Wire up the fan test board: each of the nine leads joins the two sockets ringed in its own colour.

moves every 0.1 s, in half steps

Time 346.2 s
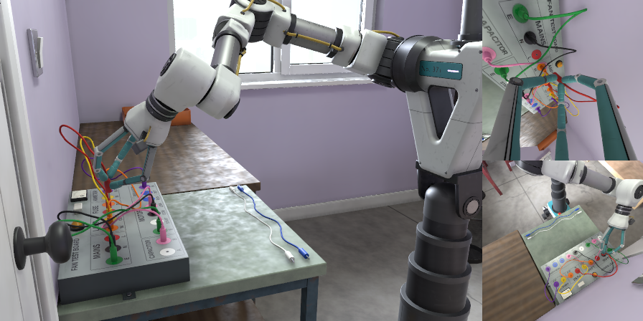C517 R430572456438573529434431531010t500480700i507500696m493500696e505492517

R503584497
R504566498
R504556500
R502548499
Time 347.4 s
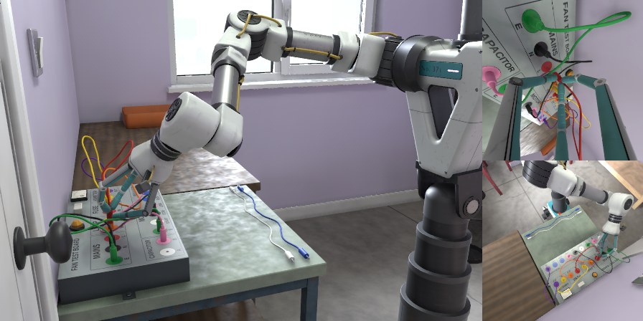C517 R430590455436571530437429532010t500480700i507500696m493500696e503502515

Re501496493
hold
hold
hold
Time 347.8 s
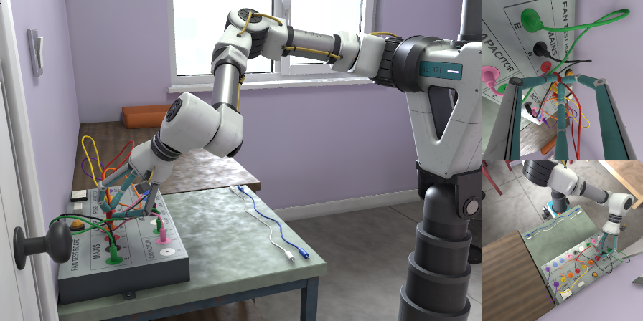C517 R430589456435570530438429532010t500480700i507500696m493500696e503501514

hold
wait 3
R497508493501500493500
R494518485501500488500
R493526484
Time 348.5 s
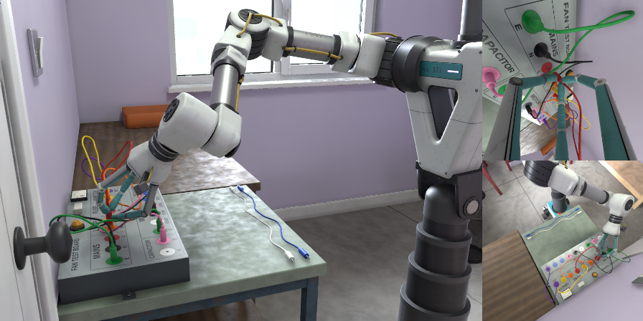C517 R430591455437572530436430532010t500480700i507500696m493500696e503502513

R496528491
R506520508
R513510525e492516527
R520502535500500500500e490520548
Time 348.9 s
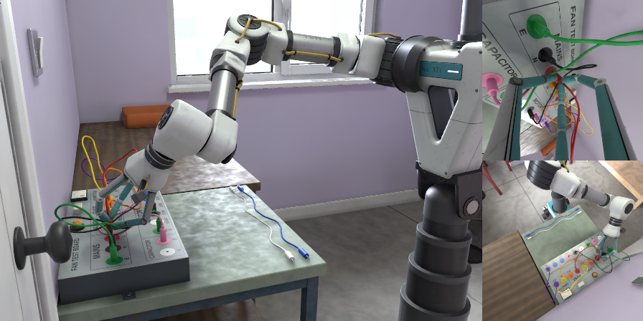C517 R430595455439573530434432531010t500480700i507500696m493500696e503505513

R522500541
R523498542
R521498537
R510494513
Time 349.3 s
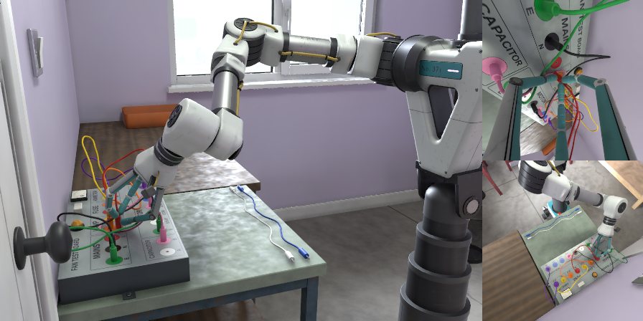C517 R433595461439573530434432531010t500480700i507500696m493500696e501506521

R495490485
R484488459
R479486448
R484480459
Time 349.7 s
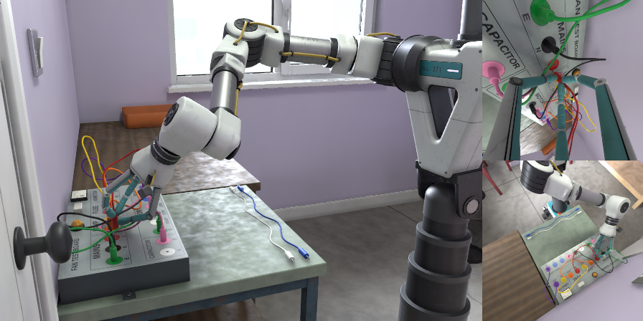C517 R431594458439573531434432531010t500480700i507500696m493500696e502507517

R491474475
R498476490
hold
hold
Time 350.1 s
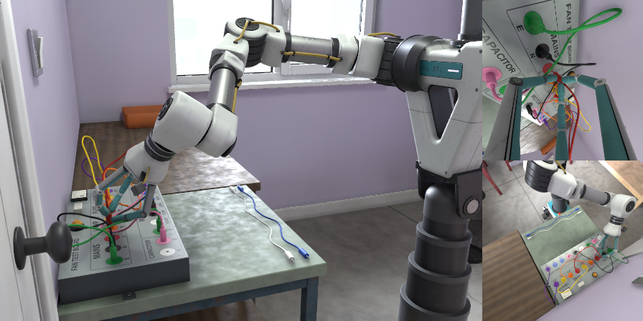C517 R430591455439573531434432531010t500480700i507500696m493500696e502506515

hold
hold
hold
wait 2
R505506502
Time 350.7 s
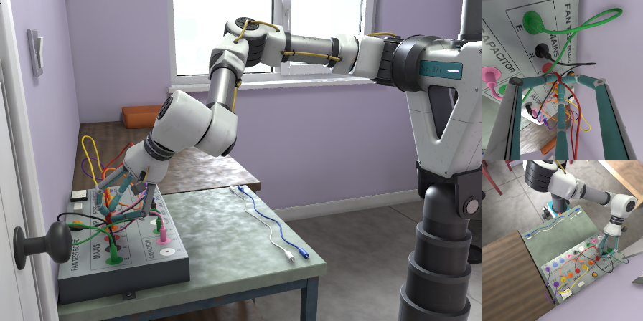C517 R429591455439573530434432531010t500480700i507500696m493500696e502506515

R506514504e500504500
R506520504
R505518502
R504516500
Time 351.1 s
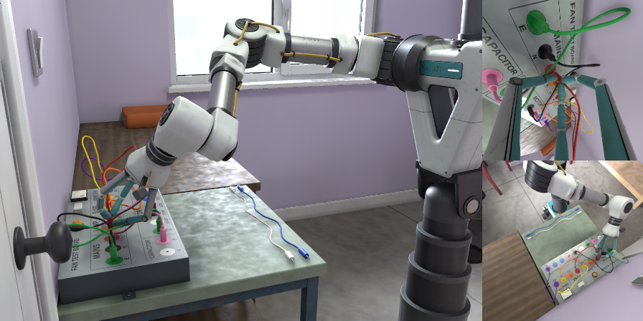C517 R430594455439573530434432532010t500480700i507500696m493500696e502507515

R503514501
R504512498
R504512498
R505514498
